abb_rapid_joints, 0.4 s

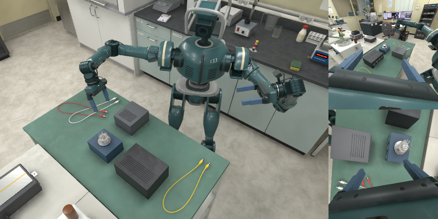R joints 50 95 -38 92 -70 86 -82, 396 -507 219, 27 28 -92, 96 -16 23, 110. L joints 66 44 -18 95 -59 82 -45, 463 171 439, 12 -96 -23, -96 -6 -27, 110. Torso joints 391. Base. Camera 1221 -43 1085, -69 -10 -71, -16 99 1
T_ROB_R: MoveAbsJ [50.1,95.1,-38.1,92.2,-69.9,86.3,-82.3], vmax, fine, tool0;
T_ROB_R: g_MoveTo 110.0;
T_ROB_L: MoveAbsJ [66.0,44.2,-17.9,94.6,-58.8,81.9,-45.5], vmax, fine, tool0;
T_ROB_L: g_MoveTo 110.0;
Set_torso [391.0];
Set_base [0.0,0.0,0.0];

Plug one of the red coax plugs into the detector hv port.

T_ROB_R: MoveAbsJ [57.8,99.0,-56.9,90.1,-73.9,85.9,-94.2], vmax, fine, tool0;
Set_base [-0.2,0.1,0.0];
